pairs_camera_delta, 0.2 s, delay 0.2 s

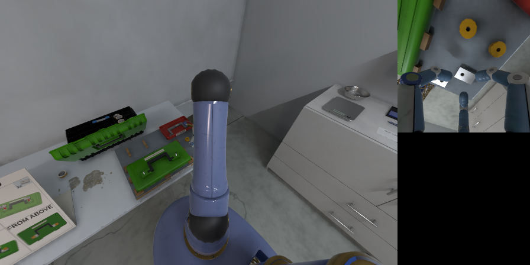R 9 57 865, -1 68 73, 80 -43 41, 46, tips 0 -31 133, 27 16 132, -27 16 133. Base. Camera 724, 0 -68 -73

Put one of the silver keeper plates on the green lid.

position x=+0 y=+19 z=+21 rotation rx=+0.3 ry=-0.3 rz=-1.0 grip=-1 thumb thumb_x=+0 thumb_y=+0 thumb_z=+0 index index_x=+0 index_y=+0 index_z=+0 middle middle_x=+0 middle_y=+0 middle_z=+0
